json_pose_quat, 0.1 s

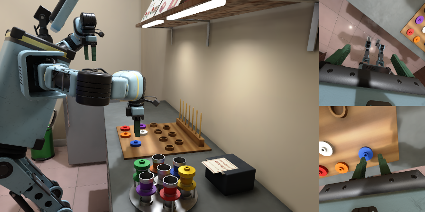R 356 -398 79, 1 -1 -100, -39 -92 0, 32. L 348 114 364, 0 0 -100, 0 -100 0, 110. Base. Camera -129 -1251 456, 56 79 -26, 82 -57 1
{"right": {"position": [0.356, -0.398, 0.079], "rotation": [0.002, 0.980, -0.201, 0.004], "gripper": 0.032}, "left": {"position": [0.348, 0.114, 0.364], "rotation": [0.000, 1.000, -0.001, 0.001], "gripper": 0.110}, "base": [0.000, 0.000, 0.000]}

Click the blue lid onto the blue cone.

{"right": {"position": [0.359, -0.375, 0.071], "rotation": [0.001, 0.984, -0.177, 0.004]}}
